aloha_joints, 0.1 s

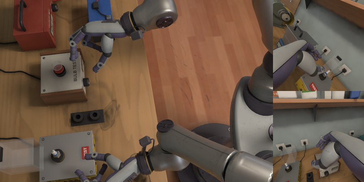R joints -13 25 77 156 -19 -128, 660 -66 294, 41 56 -72, 90 -37 22, 52, tips 16 17 137, 26 86 138, 6 85 138, -11 31 88. L joints -19 28 108 54 -55 26, 641 202 187, 91 -30 -28, -32 -95 -4, 31, tips 17 -28 137, 25 -75 138, 5 -75 137, -11 -31 88. Camera 488 310 988, 3 -39 -92, -100 -7 -1
[-0.337, 0.482, 1.894, 0.935, -0.963, 0.448, 0.30, 0.017, -0.028, 0.137, 0.025, -0.075, 0.138, 0.005, -0.075, 0.137, -0.011, -0.031, 0.088, -0.224, 0.433, 1.345, 2.724, -0.339, -2.237, 0.49, 0.016, 0.017, 0.137, 0.026, 0.086, 0.138, 0.006, 0.085, 0.138, -0.011, 0.031, 0.088]

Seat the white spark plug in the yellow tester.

done
